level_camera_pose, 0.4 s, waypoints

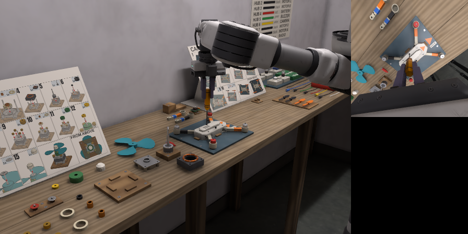R 111 356 1133, 0 100 0, 97 0 24, 17. Base. Camera 504, 0 36 93, 100 0 0
R528589533500600500597500524017 B500500500

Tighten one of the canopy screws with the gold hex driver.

R527588533500600500535500594008
